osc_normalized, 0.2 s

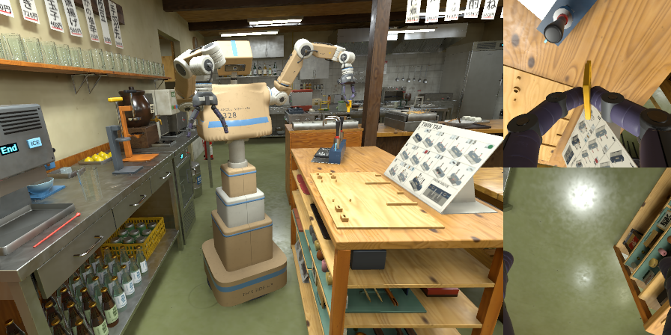R 488 -283 1140, 0 0 -100, 0 100 0, 126, tips 0 -74 146, 0 74 147. L 303 580 1198, 17 -1 -98, 4 100 -1, 0, tips 0 8 145, 0 -7 146. Base. Camera 1452 -509 1296, -88 37 -30, 40 92 -4

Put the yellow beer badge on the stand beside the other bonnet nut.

[-0.007, 0.001, 0.001, 0.000, 0.000, 0.000, -1.00, 0.000, 0.000, 0.000, 0.000, 0.000, 0.000, -0.005, 0.001, 0.001, 0.000, 0.000, 0.000, 1.00, 0.000, 0.000, 0.000, 0.000, 0.000, 0.000, -0.110, -0.005, 0.089]
